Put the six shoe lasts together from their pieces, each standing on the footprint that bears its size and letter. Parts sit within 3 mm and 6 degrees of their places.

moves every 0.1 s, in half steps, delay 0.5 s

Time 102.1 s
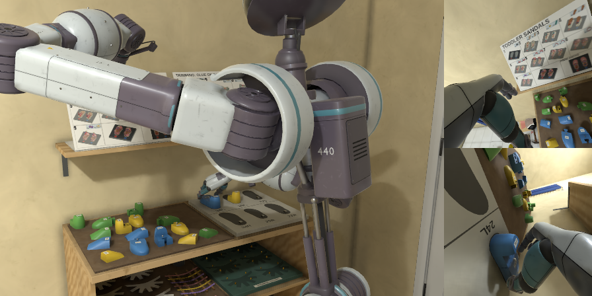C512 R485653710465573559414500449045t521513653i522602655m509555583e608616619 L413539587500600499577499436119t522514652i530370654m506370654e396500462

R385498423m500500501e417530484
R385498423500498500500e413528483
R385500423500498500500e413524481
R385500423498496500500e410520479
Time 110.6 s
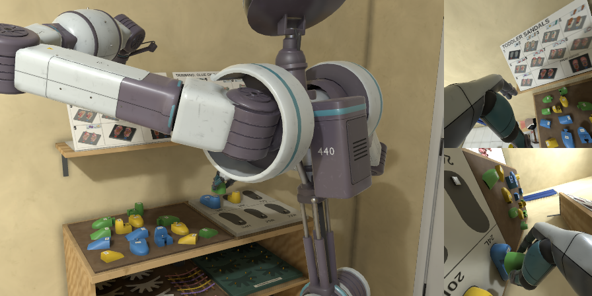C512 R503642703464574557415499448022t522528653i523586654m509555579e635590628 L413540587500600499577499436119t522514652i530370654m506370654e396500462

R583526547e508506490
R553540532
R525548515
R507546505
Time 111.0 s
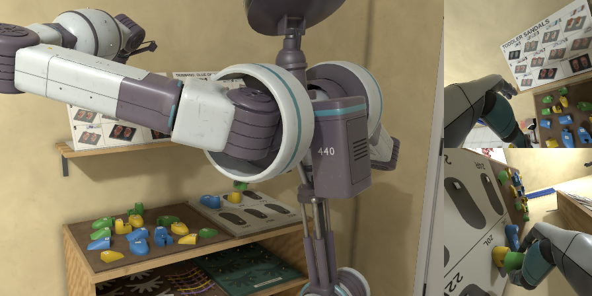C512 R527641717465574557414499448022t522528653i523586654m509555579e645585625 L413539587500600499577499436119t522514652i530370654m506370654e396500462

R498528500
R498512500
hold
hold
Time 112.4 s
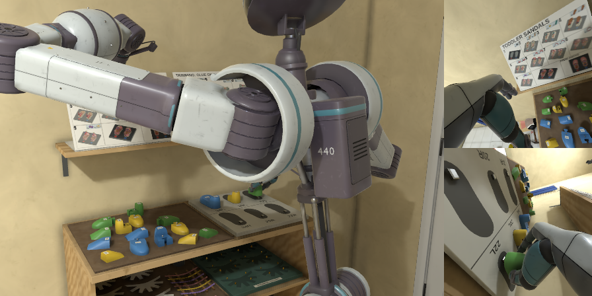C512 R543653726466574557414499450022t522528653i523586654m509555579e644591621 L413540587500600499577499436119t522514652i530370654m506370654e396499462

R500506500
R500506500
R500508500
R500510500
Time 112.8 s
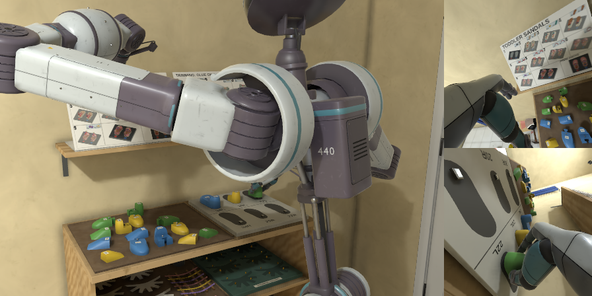C512 R543655726466575557414500449022t522528653i523586654m509555579e644591621 L413540587500600499577499436119t522514652i530370654m506370654e396499462

R500508500
R500504500
hold
hold
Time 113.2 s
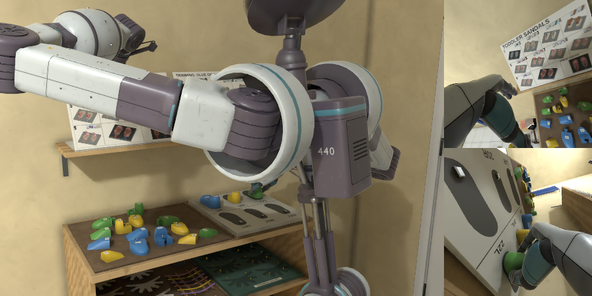C512 R543656726466575557414500449022t521528653i522586654m509555579e643592621 L413539587500600499577499436119t522514652i530370654m506370654e396499462

hold
R500504500t503518497i503482496m500501500
Rt501506499i501494499m500501500
Rt500499500i500501500m500499500
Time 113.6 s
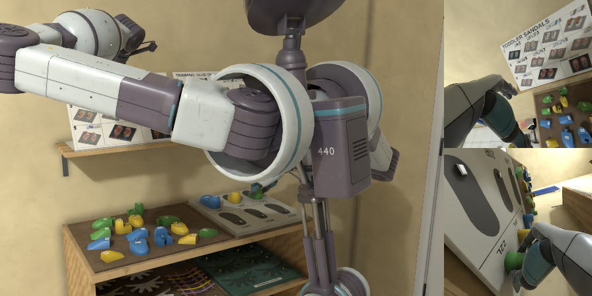C512 R543657726466575557414500449022t521528653i522586654m509555579e643593621 L413539587500600499577499436119t522514652i530370654m506370654e396499462

Rm500499500
R500500500t501499500
R500494500i500501500
R500476500t501498500i500502500
R501460496500502500500t500494500i499507500m500500504e521472504
R510452480500506500500t500490500i499510500m500500507e544460493
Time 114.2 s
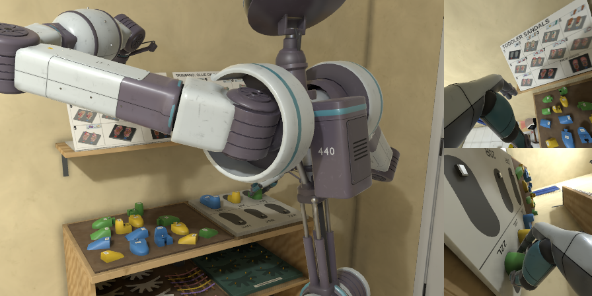C512 R543657726466575557414500449025t520526653i522588654m509555579e643593620 L413540587500600499577499436119t522514652i530370654m506370654e396500462

R520460459500510500500t500489500i499512500m500500507e560460476
R529474441500516502500t500489500i500512500m500500508e565488448
R533488428500520502500t500489500i500511500m500500507e560520425
R525500420500524500500t500489500i500511500e553532418
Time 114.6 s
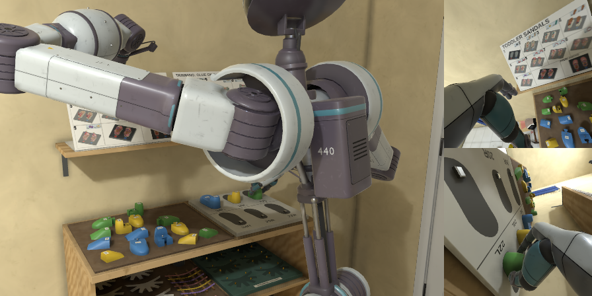C512 R543655726466575557414500449027t521524653i522590654m509555579e643592621 L413540587500600499577499436119t522514652i530370654m506370654e396500462

R497500415500530500500e546516434
R463498416500532500500e530508455
R437502421500530500500e496538468
R421500432500528500500e464584462
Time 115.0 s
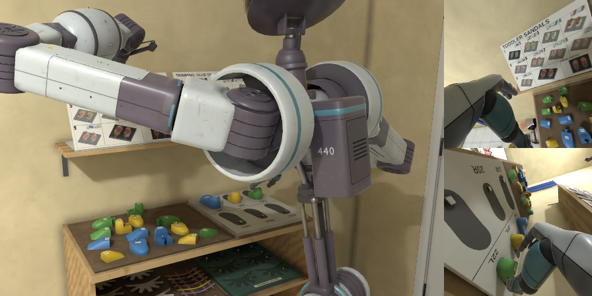C512 R547647717471575560410500457048t521511653i521605655m509554589e654585616 L413539587500600499577499436119t522514652i530370654m506370654e396499462

R409502434500530500500e427626449
R396500429500532500500e394650438
R385496425500534502500e367652435
R384502421500536500500e348640434
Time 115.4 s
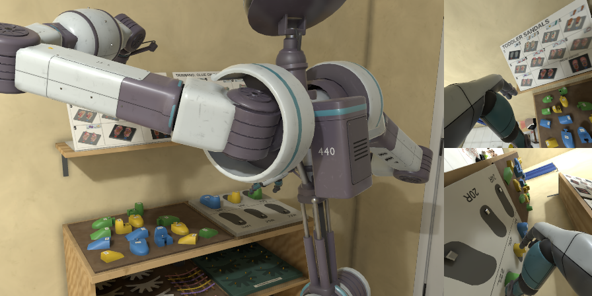C512 R546647700485575565403500477061t521502653i521614655m509554592e664589603 L414539587500600499577499436119t522514652i530370654m506370654e396500462

R382500421502536500500e338622432
R381498424502536500500
R382502421500536498500
R384504421500536498500
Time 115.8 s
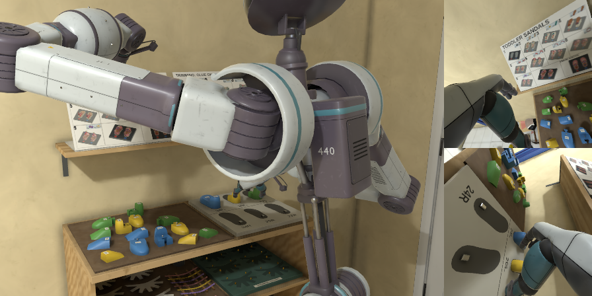C512 R527647686499575566400500498061t521502653i521614655m509554592e650612593 L414539587500600499577499436119t522514652i530370654m506370654e396499462

R382500421500536498500
R380502422500536498500e357522478
R380502422500536498500e382500521
R383504425502534498500e394484552
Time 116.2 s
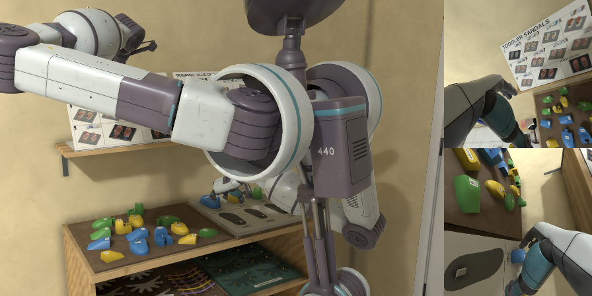C512 R504647670515575565403499524062t521502653i521614655m509554592e618637579 L413539587500600499577499436119t522514652i530370654m506370654e396499462

R389502432500534498500e394474562
R397502445500532498500e391468556
R408502480498532500500e384470531
R416502517498530500500e380470512
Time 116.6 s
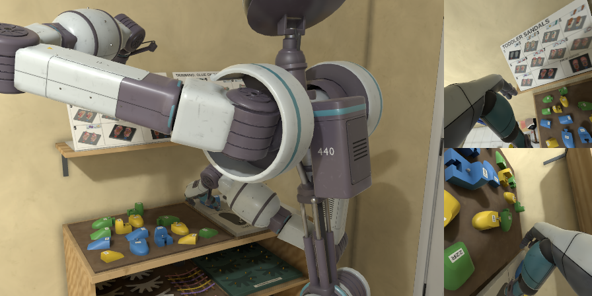C512 R480646654531575558412499548062t521502653i521614655m509554592e585647568 L413539587500600499577499436119t522514652i530370654m506370654e396499462

R425500554498530500500e386464512
R438500578498528500500
R456504574498520500500
R474508552500512502500
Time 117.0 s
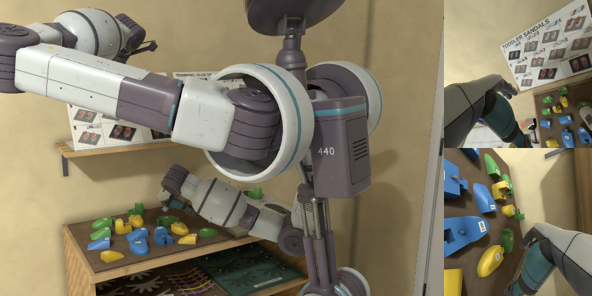C512 R459647641545574550426499568062t521502653i521614655m509554592e563643579 L413539587500600499577499436119t522514652i530370654m506370654e396499462

R487508525500506502500
hold
R500500502
hold
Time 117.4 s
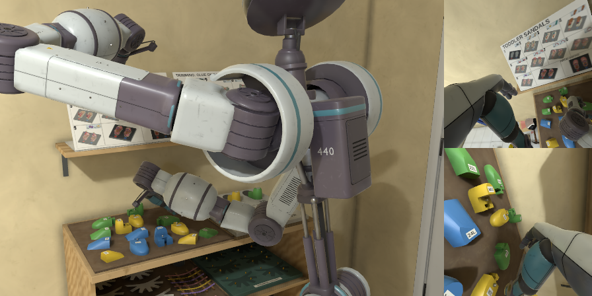C512 R446647649554574539441500581062t521502653i521614655m509554592e539635583 L413539587500600499577499436119t522514652i530370654m506370654e396499462

hold
hold
hold
R500502500
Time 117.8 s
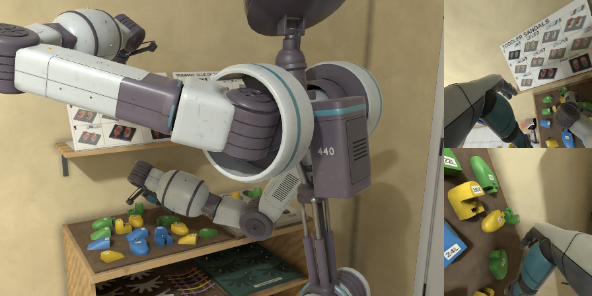C512 R442648656557574535447500585062t521502653i521614655m509554592e532631585 L413539587500600499577499436119t522514652i530370654m506370654e396500462

hold
hold
hold
R500516500t500505500i500497500
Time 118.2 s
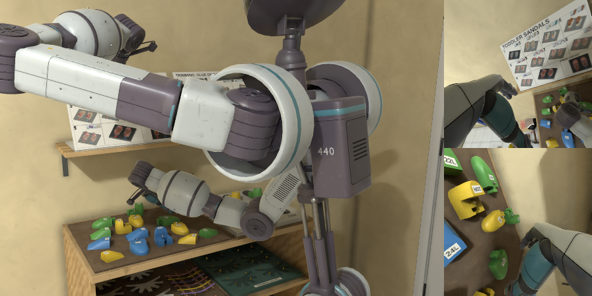C512 R442648657556574536446500584062t521502653i521614655m509554592e533632585 L413540587500600499577499436119t522514652i530370654m506370654e396500462

R500532500502498498500t500508500i500494500
R502550500t500511500i500491500
R502554500t500511500i500490500
R502548498t500511500i500489500
R500532498t500511500i500489500
R500514500t501510500i501489500
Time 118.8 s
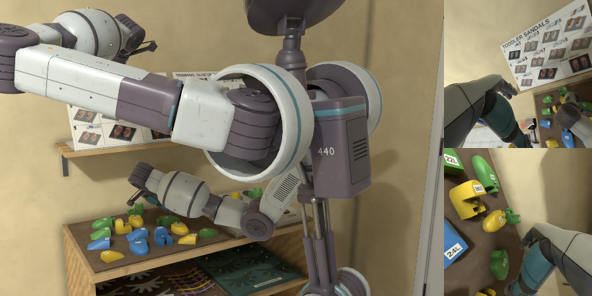C512 R442650657556574536446500584058t521504653i521612655m509554592e533632585 L413539587500600499577499436119t522514652i530370654m506370654e396500462

R500506500t500509500i501489500
Rt500502500i500499500
Rt501505499i501492499m500500499
Rt502514497i502483496m500500496
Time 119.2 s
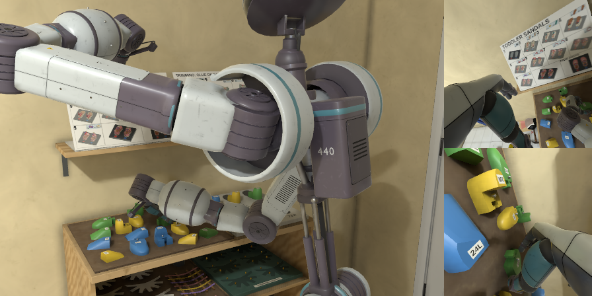C512 R442659656557573537446500584041t521516653i521601655m509554592e535633583 L413540587500600499577499436119t522514652i530370654m506370654e396500462

Rt503522495i504476494
R500496500i503477495m500500496
R500478500t502524495i503476495m500500496
R500456502m500500496
R505432505500498500500m500500496
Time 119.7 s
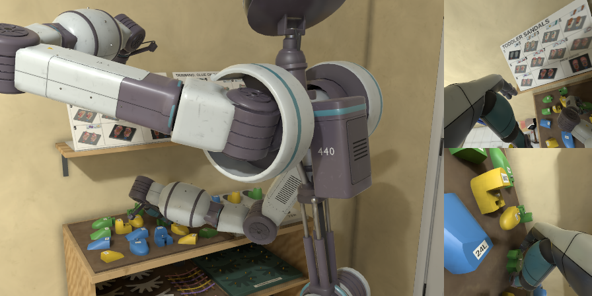C512 R442661656557574537446500584029t521524653i522592655m509554592e535634582 L413540587500600499577499436119t522514652i530370654m506370654e396500462

R515424511500494500500t502525495m500500496e509492527
R534434528500484500500
R558454548500474500500m500500496e581504557
R582478565500466498500e623506567
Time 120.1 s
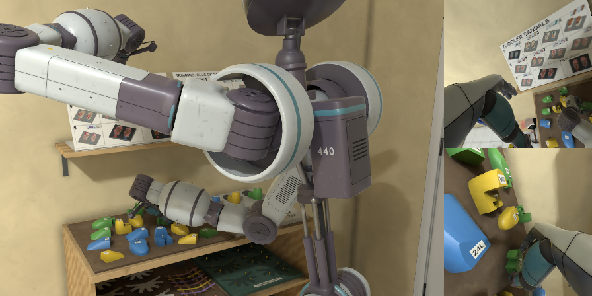C512 R442660656557574537445500584028t522524653i522590654m509555587e535634582 L413540587500600499577499436119t522514652i530370654m506370654e396500462

R598490580500458500500
R607500585498454500500m500501499
R609502584498454500500
R607500585500454500500
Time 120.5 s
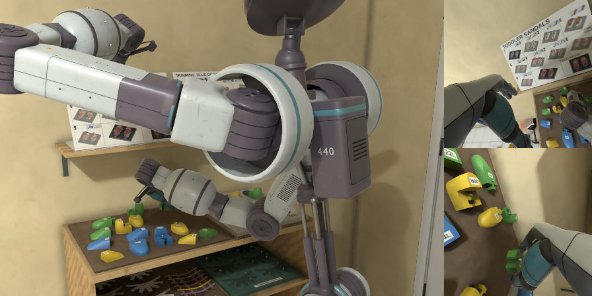C512 R446645660553574541439500579028t521524653i522590654m509555582e538633587 L413539587500600499577499436119t522514652i530370654m506370654e396499462

R605500587500452502500e673448561
R607502589498452502500
R607500589498452500500
R607500587498454500500
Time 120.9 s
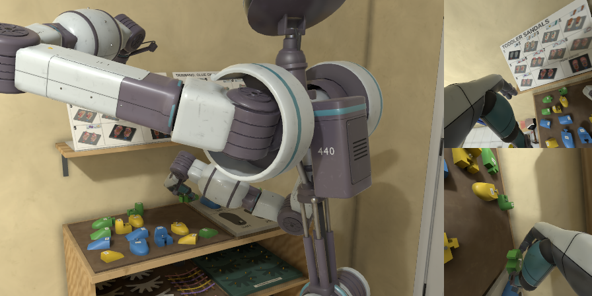C512 R465643677539574555418501558028t521524653i522590654m509555579e566633600 L414540587500600499577499436119t522514652i530370654m506370654e396500462

R605500585498454502500e633404541
R596500581496458503500e603418526
R584502573496462503500e586406532
R577496570498466502500e571392541
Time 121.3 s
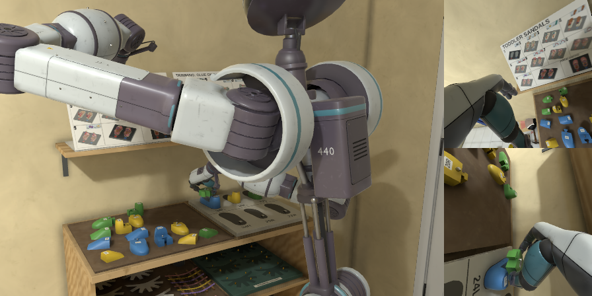C512 R486643695519573565404501528028t521524653i522590654m509556579e600624612 L413539587500600499577499436119t522514652i530370654m506370654e396500462

R576500566500468500500e553414530
R576504562498470500500e533442520
R574504563498470500500e517462515
R573496569500468500500e500484510
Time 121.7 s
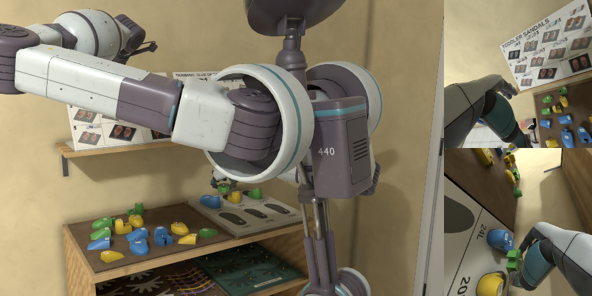C512 R505644711499574567400501497028t521524653i522590654m509556579e627606620 L414540587500600499577499436119t522514652i530370654m506370654e396500462

R577502570500466500500e481506508
R569510560500470500500
R557516550500476500500
R535528532500486498500
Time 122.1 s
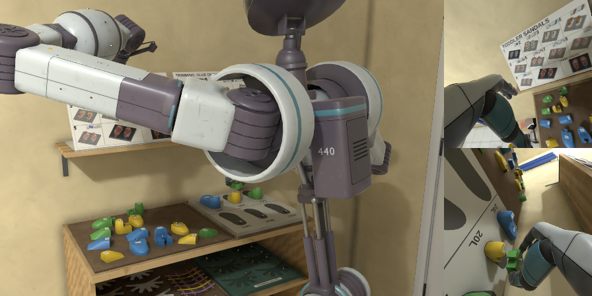C512 R519644724483574565403500474028t521524653i522590654m509556579e638589627 L413540587500600499577499436119t522514652i530370654m506370654e396500462

R515534515500494498500
R503528504
R502518500
R502506500
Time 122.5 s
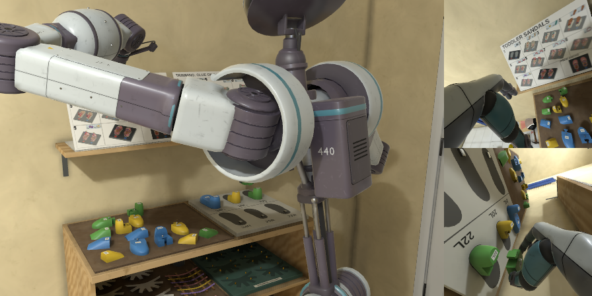C512 R533644736468574559412500453028t521524653i522590654m509556579e636588628 L413539587500600499577499436119t522514652i530370654m506370654e396500462

R502504500
R500504500
hold
hold
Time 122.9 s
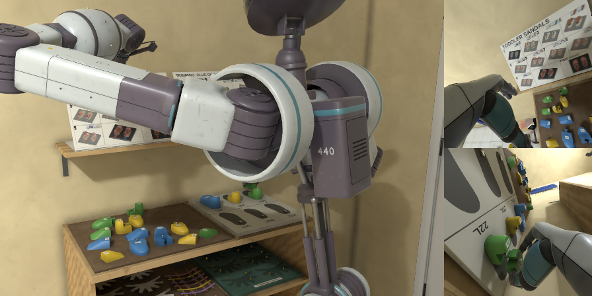C512 R536650739466574557414500449028t521524653i522590654m509556579e631592629 L413540587500600499577499436119t522514652i530370654m506370654e396500462

hold
hold
hold
hold
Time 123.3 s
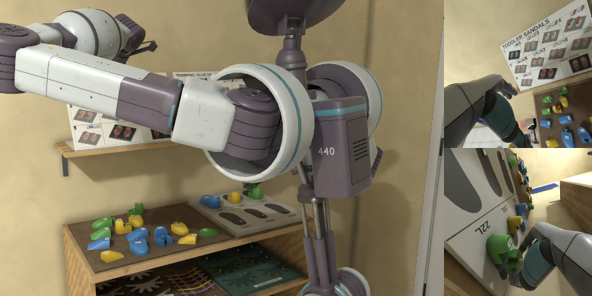C512 R536651739466574558414500449028t521524653i522590654m509556579e630592629 L413539587500600499577499436119t522514652i530370654m506370654e396499462

R502498498
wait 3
R500500498
R499502496
R499502494502502500500
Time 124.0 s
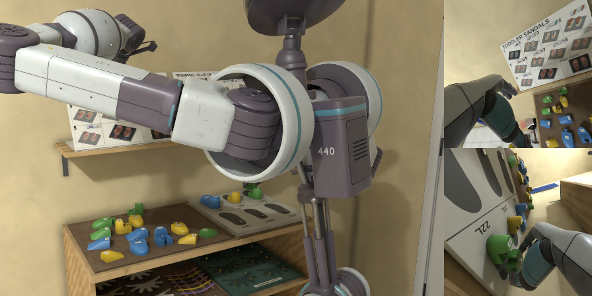C512 R536651739466574558414500449028t521524653i522590654m509556579e630592629 L413539587500600499577499436119t522514652i530370654m506370654e396499462

R499504496
R500504498
R500506500
R500506500
R500506500
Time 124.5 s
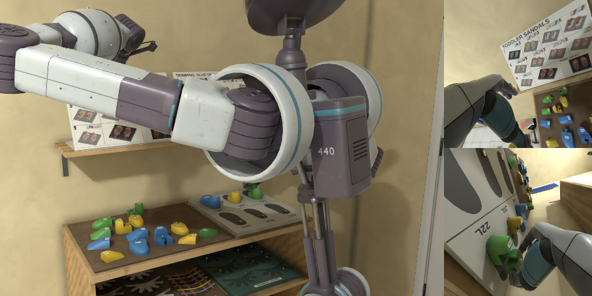C512 R536651739466574558414500449028t521524653i522590654m509556579e631592629 L413540587500600499577499436119t522514652i530370654m506370654e396499462

R500506500
R500508500
R500510500
R500514498
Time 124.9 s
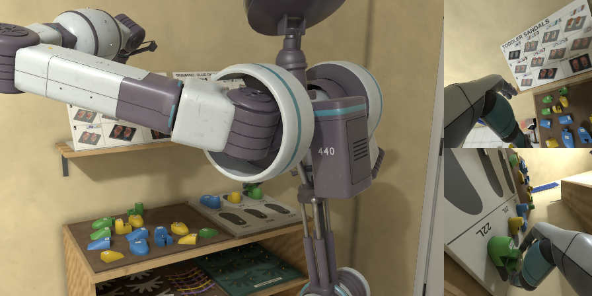C512 R536652738467574559413501450028t521524653i522590654m509556579e631593628 L413539587500600499577499436119t522514652i530370654m506370654e396499462

R500498500
hold
hold
hold
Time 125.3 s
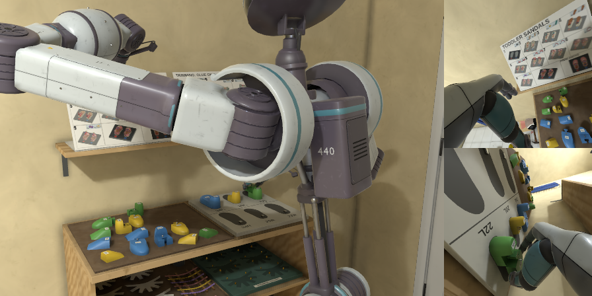C512 R536653738467574559413501450028t521524653i522590654m509556579e631594628 L413539587500600499577499436119t522514652i530370654m506370654e396499462

hold
hold
R500498498502500502500
R500494498505502505500
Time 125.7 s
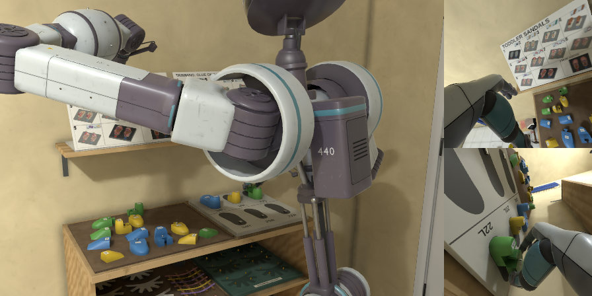C512 R536653738467574558413501450028t521524653i522590654m509556579e631594628 L413540587500600499577499436119t522514652i530370654m506370654e396500462

R500492498507502507500
hold
R502500498
R500502500
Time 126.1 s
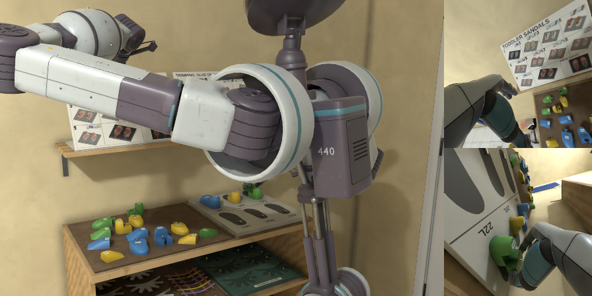C512 R536653738467574558413501450028t521524653i522590654m509556579e631594628 L413539587500600499577499436119t522514652i530370654m506370654e396499462

R500506500
R500506500
R500506500
R500508500
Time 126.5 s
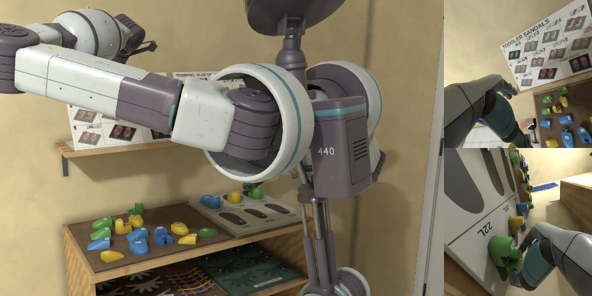C512 R536652738465571561413500451028t521524653i522590654m509556579e632595626 L413539587500600499577499436119t522514652i530370654m506370654e396500462

R500512500
R500500500t504524495
hold
hold
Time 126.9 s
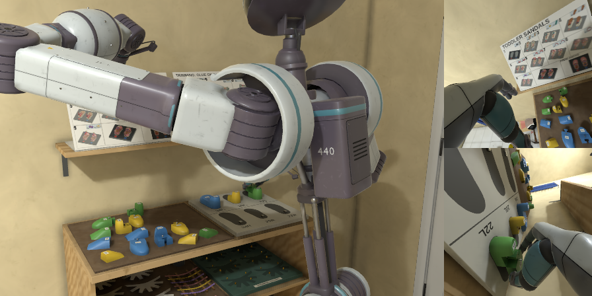C512 R536653738465571561413500451028t521524653i522590654m509556579e632596626 L413540587500600499577499436119t522514652i530370654m506370654e396500462

hold
hold
hold
hold
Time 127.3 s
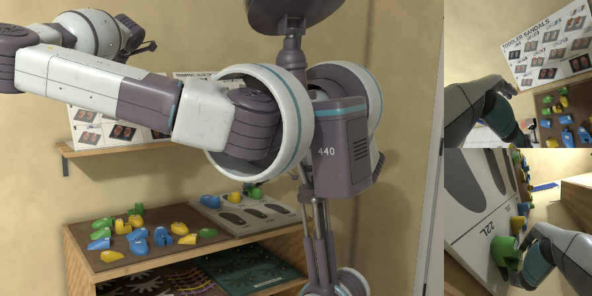C512 R536654738465571561413500451028t520524653i522590654m509556579e632596626 L413540587500600499577499436119t522514652i530370654m506370654e396499462

R502498500505498503500
R504494499511496506500
R504494497511496506500
R502496498507498505500
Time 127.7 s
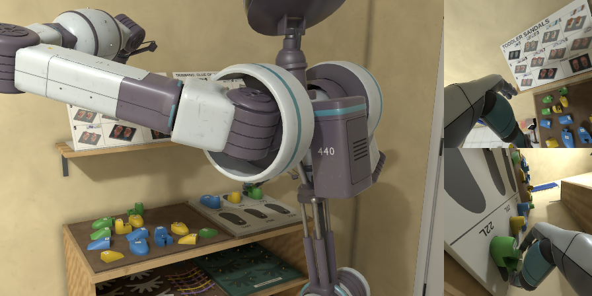C512 R536653738465571561413500451028t521524653i522590654m509556579e632596626 L413540587500600499577499436119t522514652i530370654m506370654e396500462

R500500500
R500506500
R498506500
R500506500
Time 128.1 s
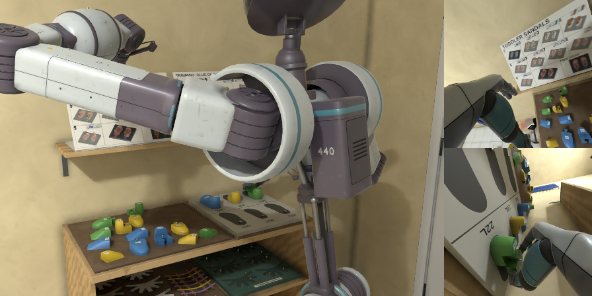C512 R536653738464569563413500450028t522524653i522590654m509556579e633597624 L413540587500600499577499436119t522514652i530370654m506370654e396500462

R500508500
R500510500
R500498500
hold
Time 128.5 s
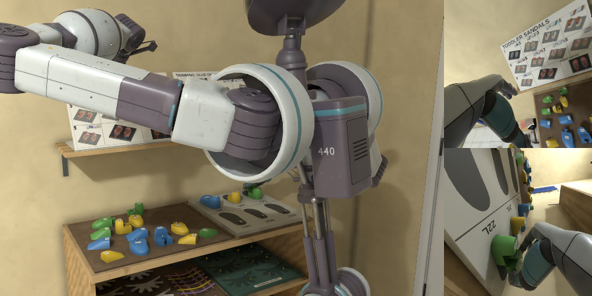C512 R536653738461565565414500449028t522524653i522590654m509556579e633599623 L413539587500600499577499436119t522514652i530370654m506370654e396499462

hold
hold
hold
hold
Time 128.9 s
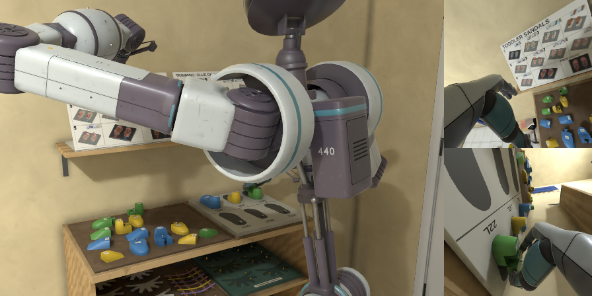C512 R536653738461565565414500449028t521524653i522590654m509556579e632599623 L413539587500600499577499436119t522514652i530370654m506370654e396499462

R500498502
R500494502
R500492500
R500486500
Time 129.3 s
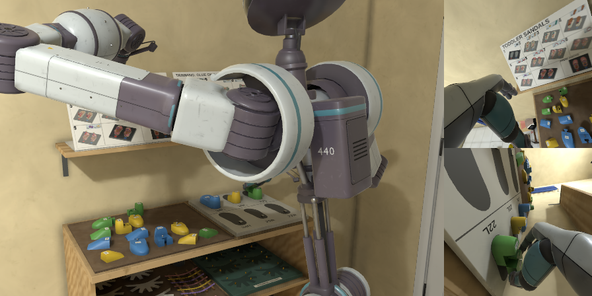C512 R536653738461565565414500449028t522524653i522590654m509556579e633599623 L413540587500600499577499436119t522514652i530370654m506370654e396500462

R500472500
R497456496
R485452485
R467456470
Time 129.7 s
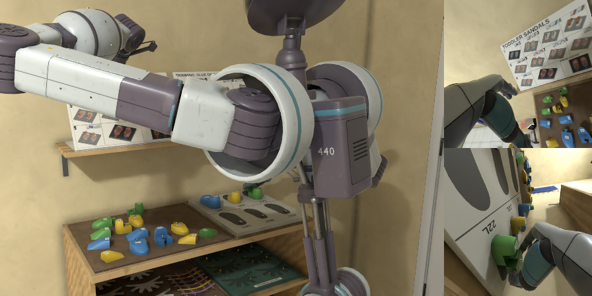C512 R536653738461565565414500449028t522524653i522590654m509556579e633599623 L413539587500600499577499436119t522514652i530370654m506370654e396500462

R442468446e520482500
R420482424498500500500
R407494412
R402498409
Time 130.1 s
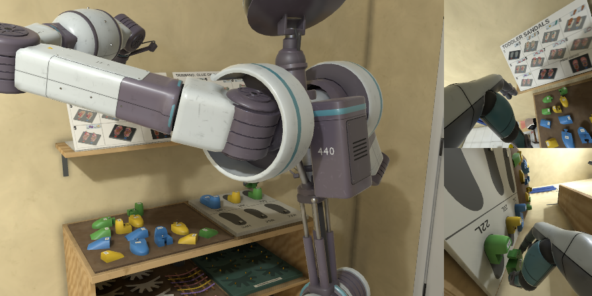C512 R536647738461565565414500449028t522524653i522590654m509556579e635596624 L413539587500600499577499436119t522514652i530370654m506370654e396499462

R400500408500500500500
R400500408
R402498407498500500500
R402500407
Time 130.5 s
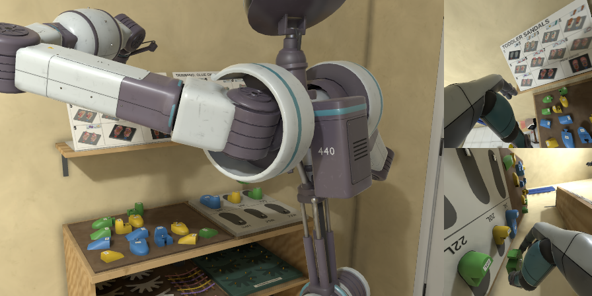C512 R525640728462566565414500449028t522524653i522590654m509556579e639593623 L413539587500600499577499436119t522514652i530370654m506370654e396499462

R402500409
R402502407498498500500
R402504409e433566483
R405508413
